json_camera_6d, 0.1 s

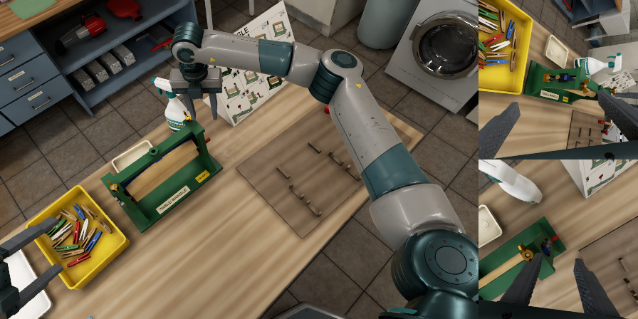R -104 -133 910, 3 49 87, 100 -1 -3, 52. L -427 201 702, 28 -35 89, 17 -90 -41, 128. Base. Camera 994, -4 -49 -87
{"right": {"position": [-0.104, -0.133, 0.910], "rotation": [0.006, -0.874, 0.487, 0.999, -0.011, -0.033], "gripper": 0.052}, "left": {"position": [-0.427, 0.201, 0.702], "rotation": [-0.946, -0.263, 0.189, 0.169, -0.898, -0.407], "gripper": 0.128}, "base": [0.000, 0.000, 0.000]}

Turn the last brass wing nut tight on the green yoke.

{"right": {"position": [-0.127, -0.115, 0.901], "rotation": [-0.067, -0.870, 0.489, 0.997, -0.078, -0.001], "gripper": 0.052}, "left": {"position": [-0.428, 0.202, 0.702], "rotation": [-0.946, -0.263, 0.190, 0.168, -0.898, -0.407], "gripper": 0.128}, "base": [0.000, 0.000, 0.000]}
